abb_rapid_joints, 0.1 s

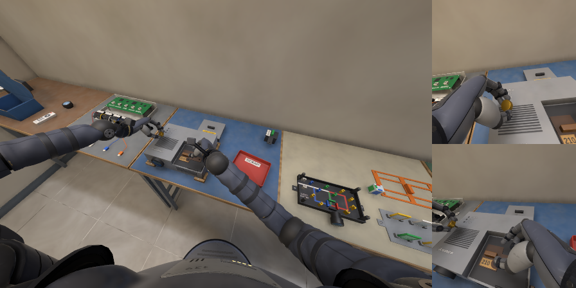R joints 24 2 -52 104 -5 -68 88, 505 137 118, 17 68 -72, 97 -25 0, 16, tips 15 25 125, 15 68 126, 6 44 75, -10 40 66, -22 39 59. L joints 77 72 -99 99 87 -15 33, 579 305 140, 14 -51 -85, -99 -1 -15, 17, tips 14 -30 124, 24 -62 125, 5 -62 125, -10 -43 55, -22 -42 51. Torso joints 775. Base. Head 4 50. Camera 127 7 632, 64 5 -77, 7 -100 0
T_ROB_R: MoveAbsJ [23.6,2.2,-51.7,104.4,-4.6,-67.5,87.9], vmax, fine, tool0;
T_ROB_R: g_MoveTo 16.0;
T_ROB_R: Set_thumb [15.2,24.7,124.6];
T_ROB_R: Set_index [15.4,67.7,125.6];
T_ROB_R: Set_middle [6.0,43.7,74.6];
T_ROB_R: Set_ring [-9.8,40.2,66.2];
T_ROB_R: Set_little [-21.6,39.2,59.3];
T_ROB_L: MoveAbsJ [77.0,72.2,-99.3,98.6,87.0,-15.4,32.9], vmax, fine, tool0;
T_ROB_L: g_MoveTo 16.6;
T_ROB_L: Set_thumb [14.4,-30.4,124.0];
T_ROB_L: Set_index [24.2,-62.4,125.2];
T_ROB_L: Set_middle [5.5,-61.6,125.0];
T_ROB_L: Set_ring [-10.1,-43.4,55.4];
T_ROB_L: Set_little [-22.1,-42.0,50.6];
Set_torso [774.9];
Set_base [0.0,0.0,0.0];
Set_head [4.2,50.2];

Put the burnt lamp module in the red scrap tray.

T_ROB_R: MoveAbsJ [23.6,1.3,-52.1,102.6,-5.5,-66.5,88.3], vmax, fine, tool0;
T_ROB_R: Set_thumb [15.3,24.5,124.6];
T_ROB_R: Set_index [15.5,68.0,125.6];
T_ROB_R: Set_middle [6.0,43.6,74.6];
T_ROB_R: Set_ring [-9.8,40.2,66.4];
T_ROB_R: Set_little [-21.4,39.2,59.3];
T_ROB_L: MoveAbsJ [77.0,72.2,-99.3,98.6,86.8,-15.4,33.1], vmax, fine, tool0;
T_ROB_L: g_MoveTo 1.8;
T_ROB_L: Set_thumb [15.8,-46.3,119.1];
T_ROB_L: Set_index [23.0,-56.1,123.3];
T_ROB_L: Set_middle [6.0,-54.0,122.2];
T_ROB_L: Set_ring [-10.5,-42.9,55.6];
T_ROB_L: Set_little [-21.7,-42.0,50.7];
Set_base [0.1,0.0,0.0];
